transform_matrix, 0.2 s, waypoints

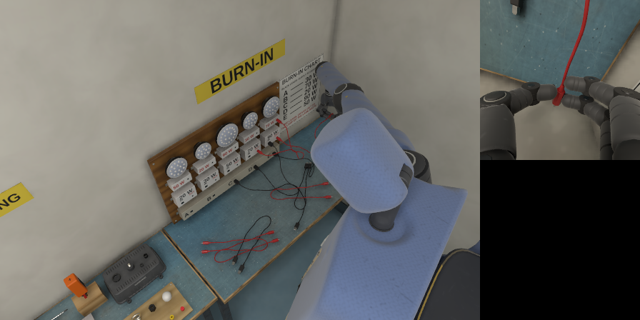R 632 -1062 90, -3 -12 -99, 100 7 -4, 7, tips 0 -16 158, 15 15 160, -15 13 161. Base. Camera 8 395 1424, 47 -50 -73, -78 -61 -8
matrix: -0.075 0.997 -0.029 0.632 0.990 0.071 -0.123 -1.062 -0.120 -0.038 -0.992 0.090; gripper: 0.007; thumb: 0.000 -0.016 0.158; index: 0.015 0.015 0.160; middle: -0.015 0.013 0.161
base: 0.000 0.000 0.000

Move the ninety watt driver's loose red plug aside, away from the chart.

matrix: -0.049 0.998 -0.036 0.633 0.992 0.045 -0.118 -1.061 -0.117 -0.042 -0.992 0.067; gripper: 0.000; thumb: 0.000 -0.012 0.157; index: 0.015 0.012 0.158; middle: -0.015 0.008 0.159
